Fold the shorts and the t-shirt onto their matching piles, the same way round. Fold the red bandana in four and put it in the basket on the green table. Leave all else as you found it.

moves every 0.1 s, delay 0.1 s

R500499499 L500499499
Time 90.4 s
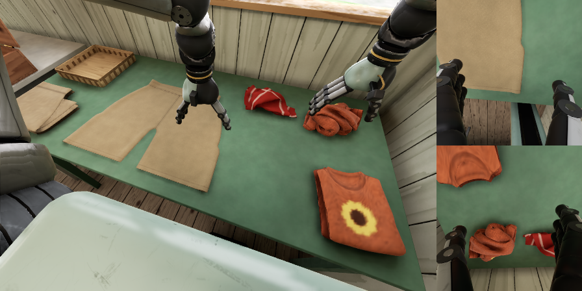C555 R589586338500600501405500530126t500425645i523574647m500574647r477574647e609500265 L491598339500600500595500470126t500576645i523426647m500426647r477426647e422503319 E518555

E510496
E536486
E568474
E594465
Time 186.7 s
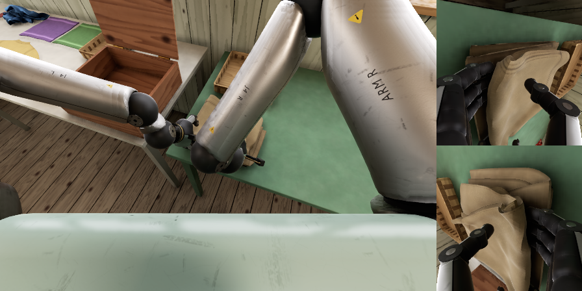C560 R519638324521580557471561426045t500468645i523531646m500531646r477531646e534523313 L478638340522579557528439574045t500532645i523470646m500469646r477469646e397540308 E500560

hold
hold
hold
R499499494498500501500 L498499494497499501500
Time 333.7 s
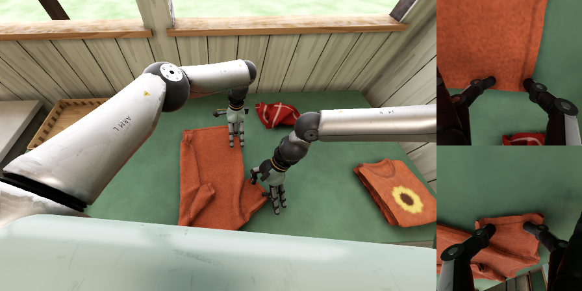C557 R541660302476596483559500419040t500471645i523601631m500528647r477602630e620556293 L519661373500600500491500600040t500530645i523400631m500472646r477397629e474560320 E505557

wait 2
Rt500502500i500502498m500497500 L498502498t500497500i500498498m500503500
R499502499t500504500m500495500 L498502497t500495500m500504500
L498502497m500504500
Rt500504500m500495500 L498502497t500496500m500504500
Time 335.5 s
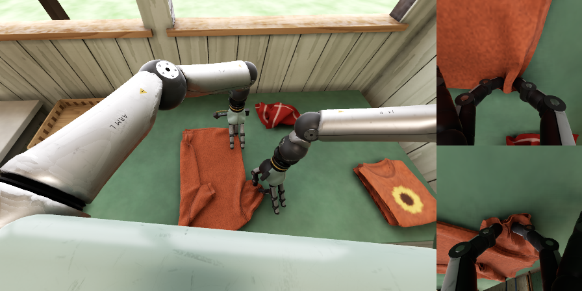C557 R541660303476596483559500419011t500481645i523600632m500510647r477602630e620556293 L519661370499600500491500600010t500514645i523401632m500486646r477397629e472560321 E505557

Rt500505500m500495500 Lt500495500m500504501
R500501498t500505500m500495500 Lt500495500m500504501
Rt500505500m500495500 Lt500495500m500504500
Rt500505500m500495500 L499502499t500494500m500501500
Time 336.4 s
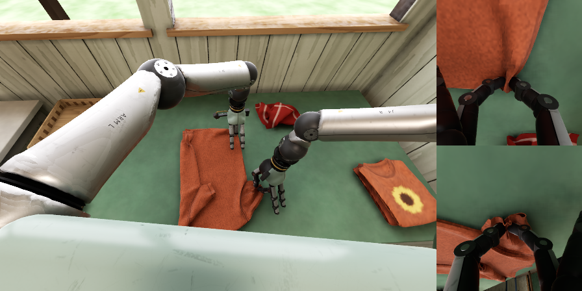C557 R541660303476596483559500419000t500487645i523599633m500504647r477601631e620556294 L519661370499600500491500600001t500507646i523401632m500489647r477398630e471559321 E505557

Ri500495503r500494505 Li500505504m500540473r500506505
Ri500497502m500460469r500493505 Li500503502r500506505
R499501498t500528484i500497502 L498500498500500499500i500502502r500507505
R498498498500501499500i500494503 L498499498500500498500i500502501r500507505
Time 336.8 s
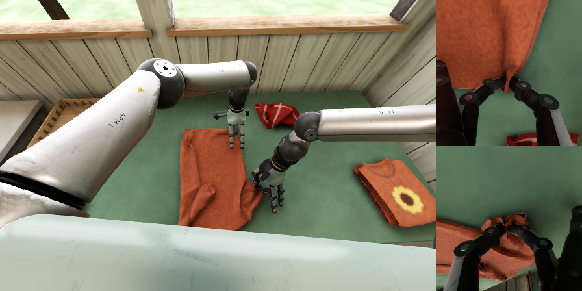C557 R541660303476596483559500419000t500487645i523590639m500504647r477593637e620556293 L519661370499600500491500600000t500507645i523409638m500489646r477405636e471559321 E505557

R496494498500502499500i500495503r500497502 L497497499500500497500i500502502
R493490499500503499500r500496502 L495493499500500496500r500505503
R491487499501504499500i500495502 L494491498500500496500r500503502
R489486499501505499500i500496502 L494491498501500495500
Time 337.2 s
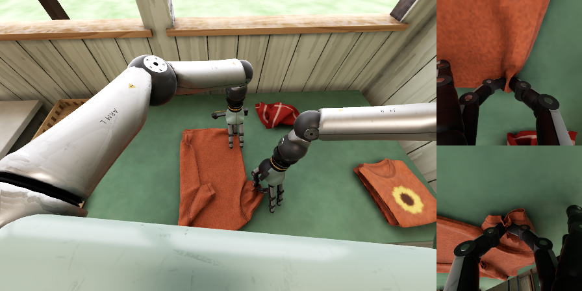C557 R540658302477596483557500418000t500487645i523586642m500504647r477589640e619555294 L519661369503600500491500600000t500507645i523412641m500490646r477411640e465558323 E505557

R489487499500505499500i500496502r500496502 L494492498501500494500i500502501r500502501
R488486499500506499500i500496502r500495502 L493491499500500494500r500501500
R487486499501506498500 L493492499500500495500
R486486499501506498500r500496502 L493492498500500495500i500503501r500502501
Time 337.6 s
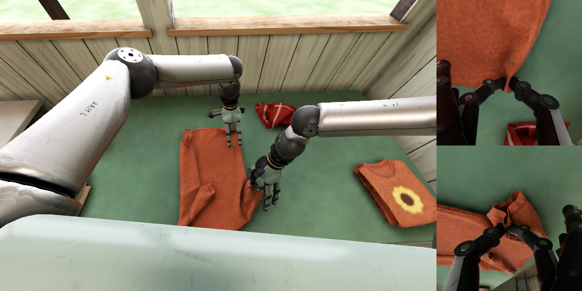C557 R535652302477596486550500413000t500487645i523581644m500504647r477583643e618552295 L516657369511599501491500600000t500507645i523414641m500490646r477415642e455556325 E505557

R486486499500506499500i500498501r500496502 L492492498500500495500r500504502
R485486499500506499500 L492492499500500494500i500503501
R485487499501507498500r500498501 L492493499500500494500i500504502
R485487500501507498500 L491493498500500495500i500505502r500502501
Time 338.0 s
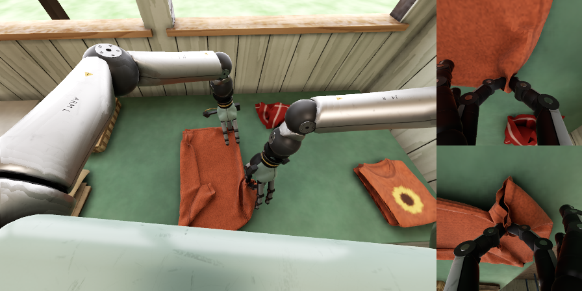C557 R529646302478597489542499409000t500487645i523578645m500504647r477578645e614550299 L514654369519598501491501600000t500507645i523417643m500490646r477418644e445555326 E505557

R485488499500506498500 L491494498500501495500i500505502r500502501
R484489498500506499500 L491494499501500495500
R484491498501507499500 L491495498501500495500
R484493499501507498500e483492511 L492495498500500495500r500501500
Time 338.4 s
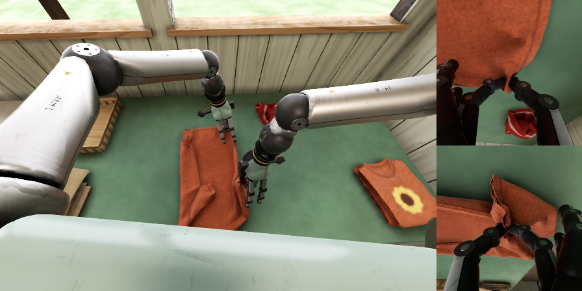C557 R524641302479597491533499406000t500487645i523578645m500504647r477578645e607547303 L511651369525597501491501600000t500507645i523422645m500490646r477420644e436554326 E505557

R484495499501506498500 L491497499500500495500
R485496499501506499500 L491498499500500495500r500501500
R485499498500507498500 L491500498500500494500r500501500
R485501498500509497500 L492500499501500493500
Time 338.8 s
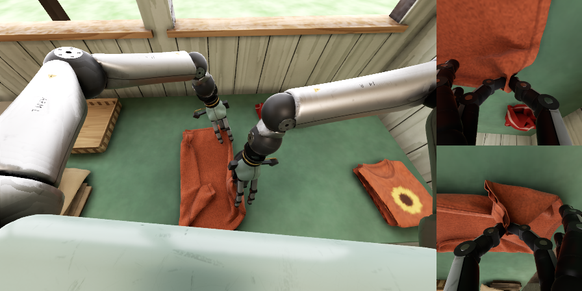C557 R516639302480598495523500403000t500487645i523578645m500504647r477578645e600546307 L507651369533594502491501600000t500507645i523422645m500490646r477421645e428556324 E505557

R484503498501509496500 L491501498501500493500
R484505498501510496500 L490501498500500493500
R484507498500510496500 L491502498500501493500
R484508498500509495500 L491503499501500493500
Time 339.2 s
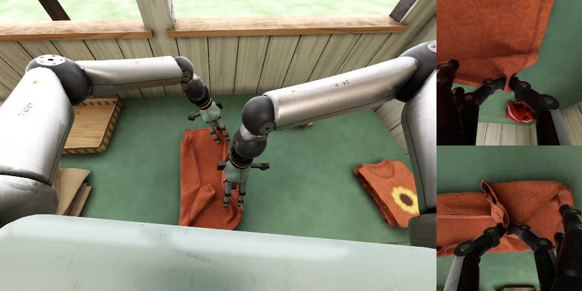C557 R510641301485599498509499400000t500487645i523578645m500504647r477578645e589546312 L504651368542591502491502600000t500507645i523422645m500490646r477422645e419559322 E505557

R484509498501509496500 L491504499501500493500
R484510498501510496500 L491504498500500493500
R485510498500510496500 L491503498500500493500
R485509498500509496500e471499504 L491503498501500493500
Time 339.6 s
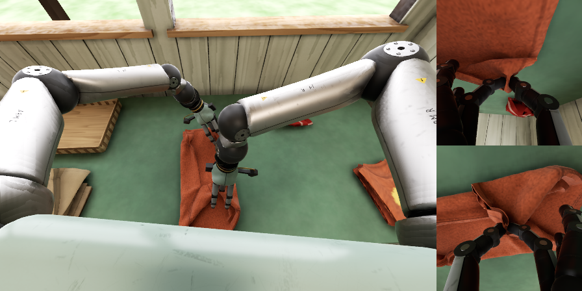C557 R503645301491600500494499400000t500487645i523578645m500504647r477578645e576549315 L500653368551586503491502600000t500507645i523422645m500489646r477422645e411562319 E505557

R486509498500508497500e471494502 L492503499501500494500
R486508498500507498500e475494501 L492503499501500495500
R487509497500506498500 L493504499500500496500
R488509498500505498500 L493504498500500496500
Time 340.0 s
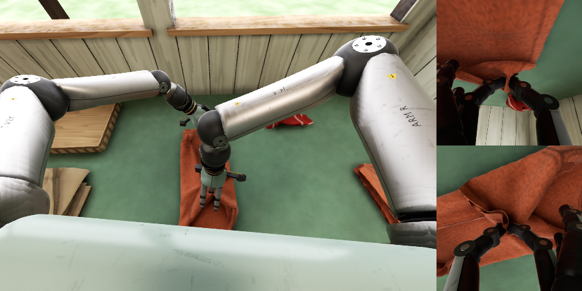C557 R496648300496600500482499402000t500487645i523578645m500504647r477578645e564547317 L496654368559581504491502600000t500507645i523422645m500489646r477422645e405565315 E505557

R489509498500505498500 L493505498500500496500
R490508498500505499500 L494504499501500497500
R492507498500504499500 L496502499501500498500
R495505498500503499500 L498501499500500498500
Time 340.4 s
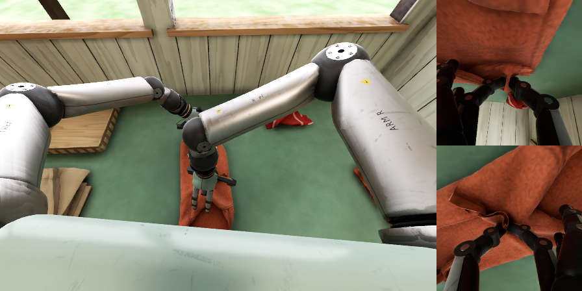C557 R491653300499600500474500403000t500487645i523578645m500504647r477578645e556550317 L493656368563577504491502600000t500507645i523422645m500489646r477422645e401568313 E505557

R497502498
hold
hold
hold
hold
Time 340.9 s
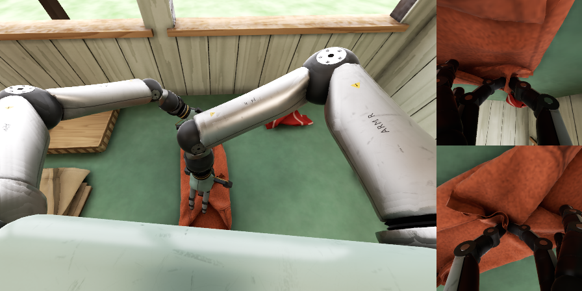C557 R489654300500600500472500404000t500487645i523578645m500504647r477578645e553551316 L492657368565576504491502600000t500507645i523422645m500489646r477422645e401568312 E505557

hold
R502500499 L502499499
L503499499
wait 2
R501499499
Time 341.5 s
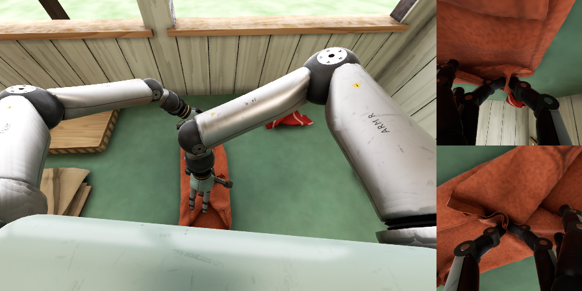C557 R490654300500600500472500404000t500487645i523578645m500504647r477578645e554551316 L493657368565576504491502600000t500507645i523422645m500489646r477422645e401569313 E505557

Rm500460470
Rt500520489i500505497m500470479r500505498 Lt500482488i500495498m500531482r500495498
Rt500499497i500513493m500499495r500514492 Lt500505497i500485492m500505495r500485492
Rt500480500i500517490m500526500r500517490 Lt500524500i500481489m500480500r500481489
Rt500475500m500533500r500520486 Lt500527500i500483489m500473501r500483489
Rt500475501i500513491m500534501r500513491 Lt500529500i500487490m500470502r500487490
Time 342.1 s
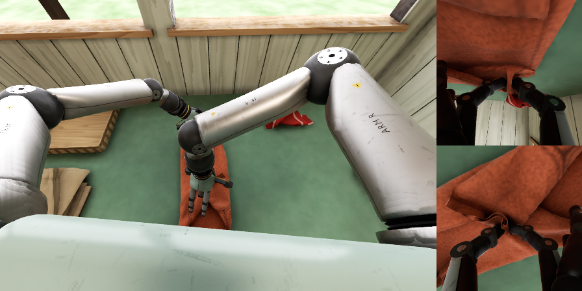C557 R490654300500600500472500404015t500480644i523591638m500513646r477591638e554551316 L493657368565576504491502600015t500517644i523408637m500484645r477407637e401569313 E505557

Rt500486500i500510492m500517500r500509493 Lt500516500m500485501
Rt500495500m500505500 Lm500496500
Lt500502500
hold
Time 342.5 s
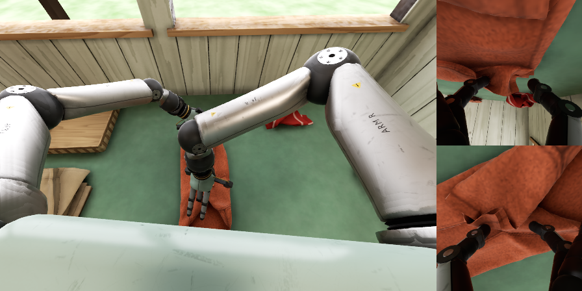C557 R490654300500600500472500404056t500463645i523602630m500537647r477603629e554551316 L493657368565576504491502600056t500537645i523398629m500464647r477398629e401569313 E505557

Rm500499500
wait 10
Re505510500
Re507519500
Re508519500
R500500499 L501500499500500502500e504497503
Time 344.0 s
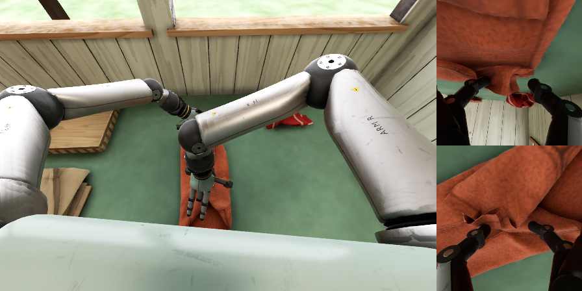C557 R490654300500600500472500404055t500463645i523602629m500536647r477603629e555555316 L493657368565576504491502600056t500537645i523398629m500464647r477397629e401569313 E505557

R499500498500500501500 L500500499500500504500
R498501499501501502500e499495500 L500501499500500506500
R497503499501501503500e498494500 L499503499500500508500
R494502499501500504500e498494500 L498502499500500510500
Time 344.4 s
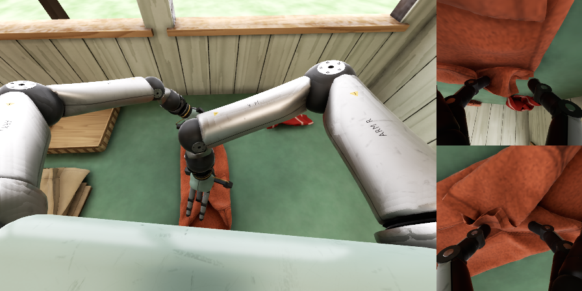C557 R489655299499600500471500404055t500463645i523602629m500536647r477603629e556557316 L493658368561580504491502600056t500537645i523398629m500464647r477397629e403566314 E505557

R493502498501500504500e498496500 L496502499499500512500
R492501498501500504500e499498500 L495501499499500511500
R491500498501499504500 L493500499500500511500
R488499498502499505500 L489500498500500510500
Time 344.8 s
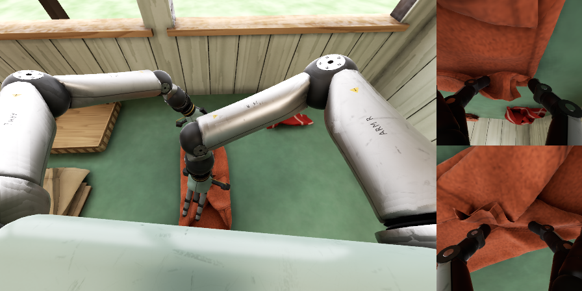C557 R485656299493600502471500404055t500463645i523602629m500536647r477603629e555555316 L490659368548588503491502600056t500537645i523398629m500464647r477397629e407563317 E505557

R485499498502498506500 L486500497500500509500
R484500498502497506500 L484499497499500508500
R485500498502497506500 L482499498499500508500
R490497498501498505500 L485498499500500507500
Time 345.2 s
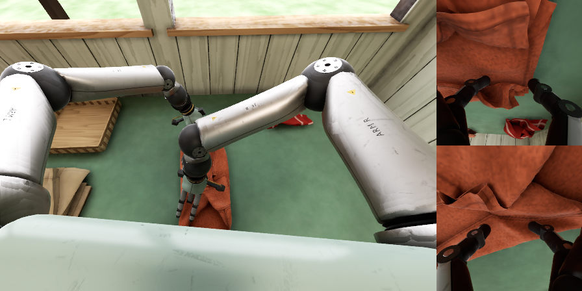C557 R479656299486599504474500403055t500463645i523602629m500536647r477603629e554556316 L484659367535593502491501600056t500537645i523398629m500464647r477397629e409559318 E505557

R497494498501498503500 L489496498500500506500
R502488498501498502500 L492491497500500506500
R504482497500498501500 L493486497500500505500
R505479496500498500500 L494485497499500505500
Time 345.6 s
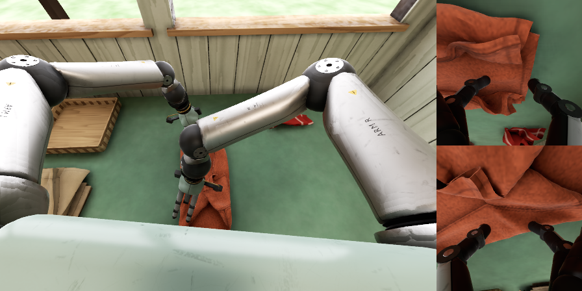C557 R476654299481598505477500403055t500463645i523602629m500536647r477603629e555556316 L479658367528596502491501600056t500537645i523398629m500464647r477397629e410556319 E505557

R506480497500498500500 L494485497499500505500
R507484497500497499500 L494487498500500504500
R507489497 L493490498500500503500
R507492496500498499500 L493493497500500502500
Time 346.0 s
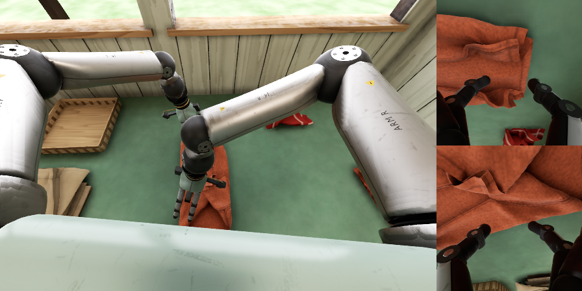C557 R479645298481598504481500402055t500463645i523602629m500536647r477603629e558550317 L475652366520598501491500600056t500537645i523398629m500464647r477397629e410551319 E505557

R508493496499498498500 L493494497500500502500
R509494497500498498500 L493493497500500502500
R509494497500498498500 L493492497500500502500
R510494497500498498500 L493493497500500502500
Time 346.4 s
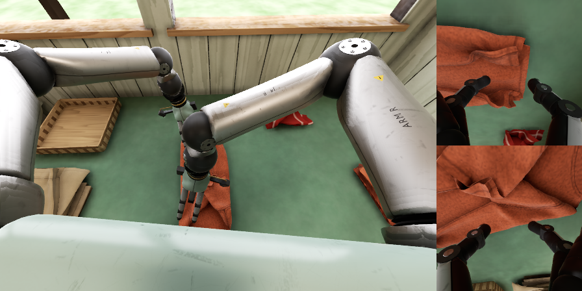C557 R482642296483598503484500401055t500463645i523602629m500536647r477603629e559548317 L472649365517598501491500600056t500537645i523398629m500464647r477397629e408549318 E505557

R511494496500498498500 L493494497500500502500
R511494496500498499500 L493494497500500502500
R512494497500498499500e508492499 L493494497500500502500
R513495497500498498500 L493494497
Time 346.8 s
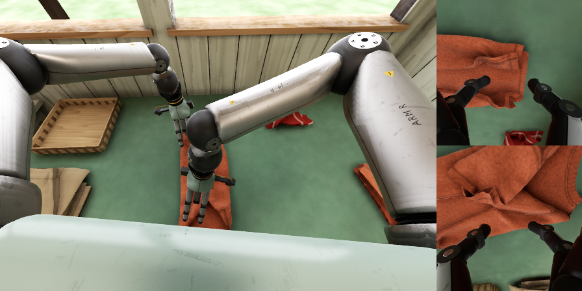C557 R486640295485599502487501401055t500463645i523602629m500536647r477603629e562545317 L468646365515599501491500600056t500537645i523398629m500464647r477397629e406547317 E505557

R514495496500498498500 L492494497500500502500
R514495496500498498500 L492494497
R515495497499498498500 L493494497500500502500
R516496497499497498500 L493494497500500502500
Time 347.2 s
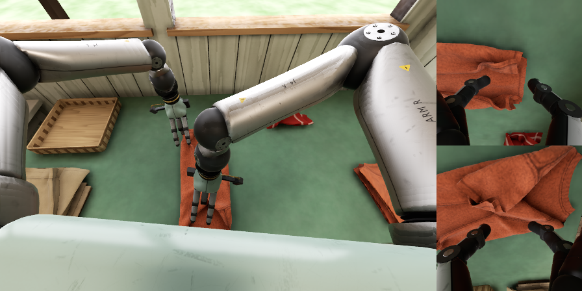C557 R491638294487599502490501401055t500463645i523602629m500536647r477603629e565542316 L465644364513599501491500600056t500537645i523398629m500464647r477397629e404546316 E505557

R517496497 L493495497500500502500
R518496496500498499500 L493496497499500502500
R517496496500498498500 L493495496
R518496496500498498500 L493495496500500502500
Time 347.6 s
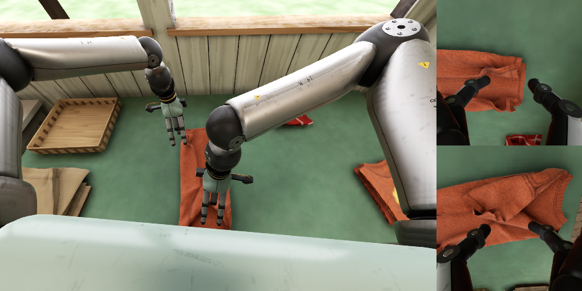C557 R499636293490599501493500400055t500463645i523602629m500536647r477603629e571540316 L461642363510600501491500600056t500537645i523398629m500464647r477397629e403544316 E505557

R519497496500498498500 L492496496
R520497496500498498500 L493496496500500502500
R521497496500498498500 L493496497500500502500e501495500
R522497497500498498500 L493496497500500502500e499494499
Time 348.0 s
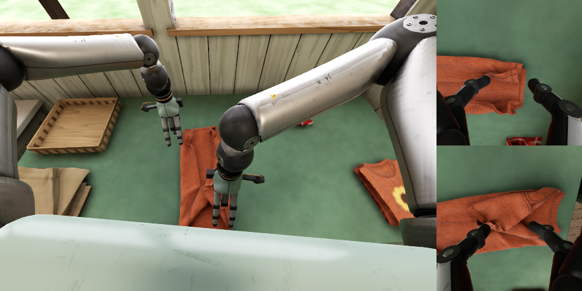C557 R505635292492600501496500400055t500463645i523602629m500536647r477603629e576539315 L458641362508600500491500600056t500537645i523398629m500464647r477397629e401543314 E505557

R522498496500498499500 L493497496500500502500
R522498496500498499500 L492497496500500502500
R523498496500498498500 L492496496500500502500
R524498496500498498500e520502493 L492497496
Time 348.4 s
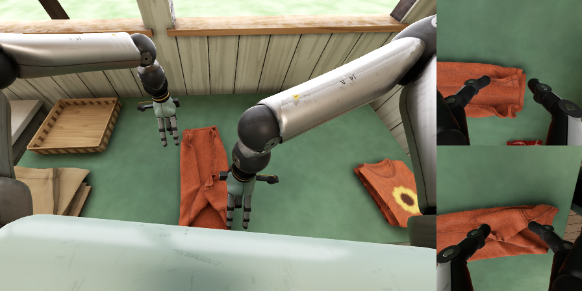C557 R515635291494600500499500400055t500463645i523602629m500536647r477603629e584538313 L454640361505600500491500600056t500537645i523398629m500464647r477397629e400541313 E505557

R524498496500498498500 L493498496500500502500
R525499496500498498500 L492498496
R526499496500498498500 L492498496500500502500
R523499496500498498500 L493499496
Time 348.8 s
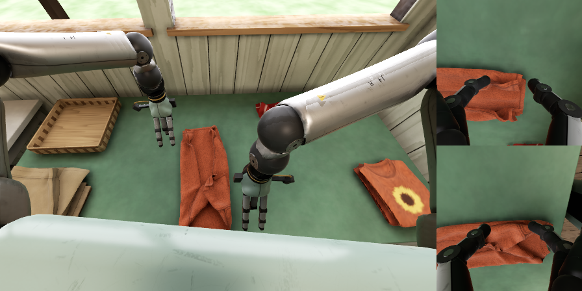C557 R526634290498600500503500400055t500463645i523602629m500536647r477603629e593537309 L450639360502600500491500600056t500537645i523398629m500464647r477397629e398540312 E505557

R519499496500498499500 L495499496500500501500
R514499498499498499500e518518493 L496499497500500501500
R510500499e518535495 L497499498
R506500500e509528496
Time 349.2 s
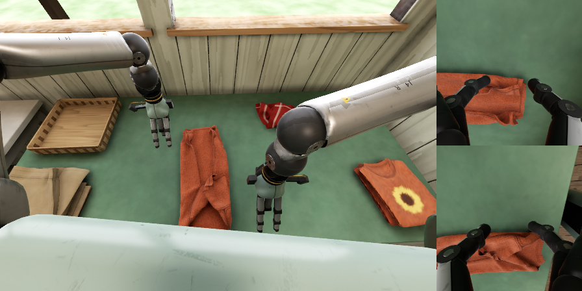C557 R535633289499600500506500400055t500463645i523602629m500536647r477603629e602540306 L447639359501600500491500600056t500537645i523398629m500464647r477397629e397540312 E505557

R503500500e504511498
Re499503499
hold
hold
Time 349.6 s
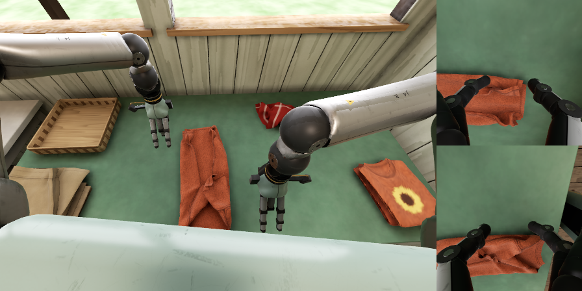C557 R536634289500600499506499400055t500463645i523602629m500536647r477603629e605548305 L447639358500600500491500600056t500537645i523398629m500464647r477397629e396540311 E505557

hold
hold
L502501499t500497500m500503500
L503504500t500494500m500507500
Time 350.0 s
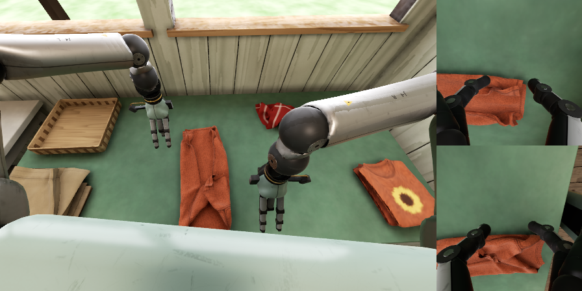C557 R536634289500600499506499400055t500463645i523602629m500536647r477603629e605548305 L447639358500600500491500600056t500537645i523398629m500464647r477397629e396540311 E505557

L505507501t500490500m500510500
L506508501t500492500m500508500
L508510501500500501500t500492499i500502502m500511498r500502502
L508511502t500499500i500499500m500501500r500499500
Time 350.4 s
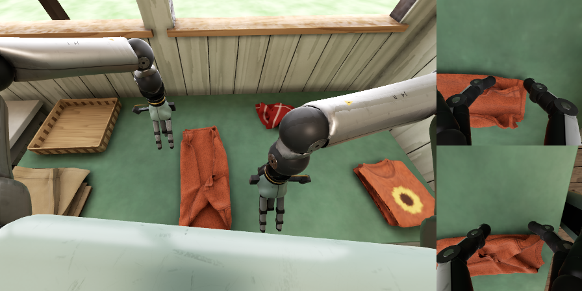C557 R536634289500600499506499400055t500463645i523602629m500536647r477603629e605548305 L449643359500600500491500600039t500530645i523398629m500473647r477397629e398542313 E505557

L508512502t500498500m500502500
L508512501t500497499i500500499m500504499r500500499
L509512501t500487497i500503503m500519494r500503503
L509512501t500498500i500499499m500501500r500499499
